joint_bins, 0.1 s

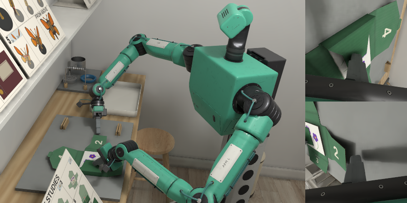R joints 67 71 -98 100 -59 41 15, 517 -335 839, 13 63 -77, -14 -75 -64, 0. L joints 43 19 -68 96 -145 50 105, 594 -94 844, 43 -59 -68, 39 -55 74, 0. Torso joints 677. Base. Camera 943 1089 1840, -39 -79 -48, -91 39 10

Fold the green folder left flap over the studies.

128 128 128 128 128 128 128 1 128 128 128 128 128 128 128 0 128 128 128 128
